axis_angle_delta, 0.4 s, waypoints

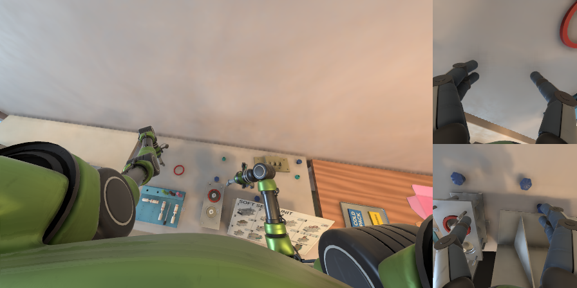R 335 -82 152, 0 1 -100, 13 -99 -1, 119, tips 0 -69 146, 12 68 147, -12 67 147. L 466 468 33, 1 1 -100, -85 -53 -1, 90, tips 0 54 145, 12 -53 147, -12 -53 147. Base. Camera 100 13 972, 50 8 -86, 16 -99 0

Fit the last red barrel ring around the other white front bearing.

right position: 1.4 -2.2 -0.4; rotation: -0.96 -0.25 0.10 0.6; gripper: 11.9; thumb: 0.0 0.1 0.0; index: 0.0 0.0 0.0; middle: 0.0 0.0 0.0
left position: -0.4 -3.6 0.0; rotation: 0.01 0.02 -1.00 36.9; gripper: 8.9; thumb: 0.0 0.0 0.0; index: 0.0 0.1 0.0; middle: 0.0 0.0 0.0
base: 0.0 0.0 0.0
